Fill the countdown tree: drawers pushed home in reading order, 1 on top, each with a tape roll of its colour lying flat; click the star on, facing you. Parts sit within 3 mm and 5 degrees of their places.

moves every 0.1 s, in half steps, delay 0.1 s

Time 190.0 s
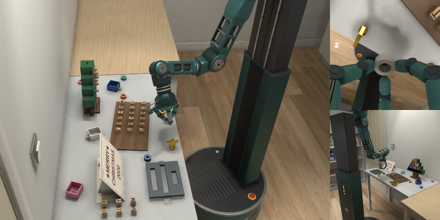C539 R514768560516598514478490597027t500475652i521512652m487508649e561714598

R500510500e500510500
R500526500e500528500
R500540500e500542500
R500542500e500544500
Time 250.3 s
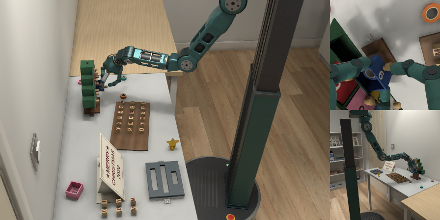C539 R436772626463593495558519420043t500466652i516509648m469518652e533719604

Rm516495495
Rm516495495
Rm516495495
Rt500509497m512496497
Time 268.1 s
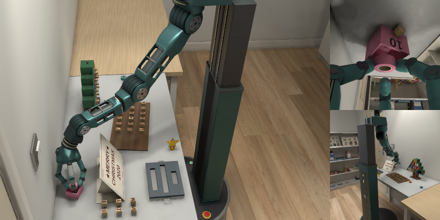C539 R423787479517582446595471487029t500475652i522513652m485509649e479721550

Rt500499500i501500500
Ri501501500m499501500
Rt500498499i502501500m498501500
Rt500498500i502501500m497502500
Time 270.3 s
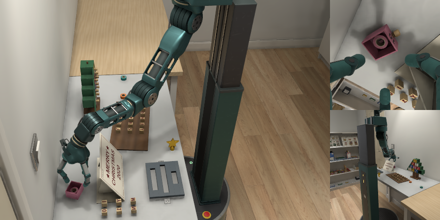C539 R428780482502598482596504528070t500457652i537522652m463521653e488725547

R517526515520476501500
R517518511513482499500
R511510506506490500500
hold
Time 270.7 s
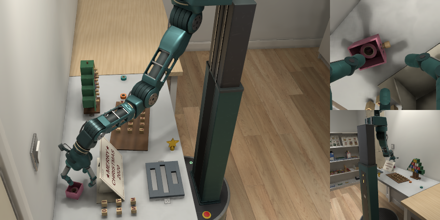C539 R431785485500600499589501545070t500457652i537522652m463521653e489724545

hold
hold
R500516500
R500534500
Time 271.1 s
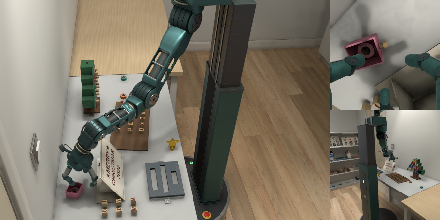C539 R431786486500600500588500547070t500457652i537522652m463521653e489725545

R500540500
R500534500
R500526500
R500520500
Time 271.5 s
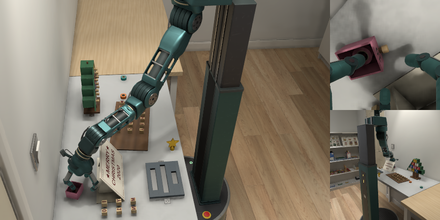C539 R431793486500600500588500547070t500457652i537522652m463521653e488724544

R502510499
R503504497
R504500499
R502496499
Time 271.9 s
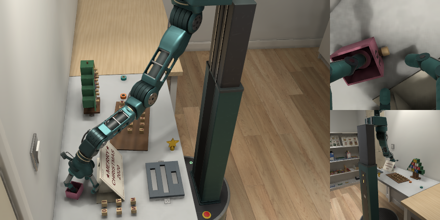C539 R432796485500600499588500547070t500457652i537522652m463521653e488723544

R500492500502500499500
R500484500
R500474500
R501468502
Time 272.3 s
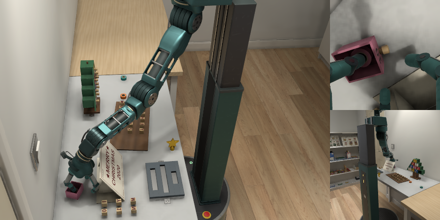C539 R432794485500600500589500547070t500457652i537522652m463521653e488723544

R500476500
R500490500
R500498500
hold
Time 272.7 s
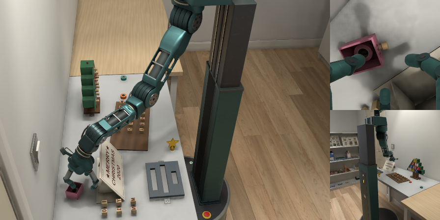C539 R432790485500600500588500547070t500457652i537522652m463521653e489724544

R498498501498502501500
R492486495494506500500
R483474494489512500500
R479474506482518503500
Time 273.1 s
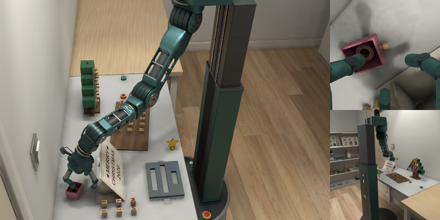C539 R431788485500600498589501545070t500457652i537522652m463521653e489724545

R479484523474520504500
R484504541465520505500
R484520547461518509500
R490536530472512506500
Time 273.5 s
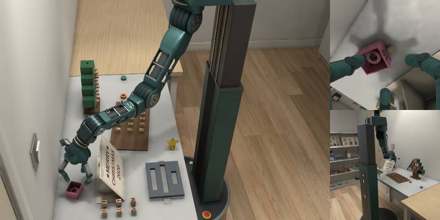C539 R427785488496598480595510531070t500457652i537522652m463521653e491731553

R495542504488504502500t500502500i498499500m503499500
R496538489t500504500i496498500m504497500
R498530488t500507500i494496500m506496500
R500514494t500510500i491495500
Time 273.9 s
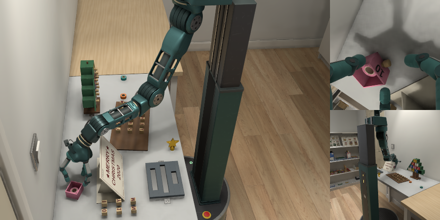C539 R425793491492594468596516525066t500459652i536521652m465520653e494735559

Rt500504500i496498500m505497500
Rt500498500i496498500m501500500
R501502502t500502499i498499499m505497498
Rt500509498i492496498m510494497
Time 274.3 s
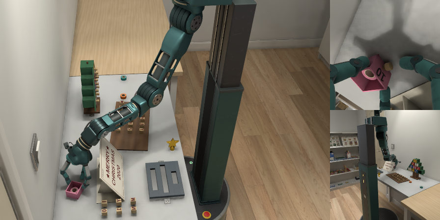C539 R425794490492594468596516525055t500464652i529517652m468519653e493735559

Rt500514497i488493496m514492496
Rm514492496
Ri493496497m515491495
Rt500512497
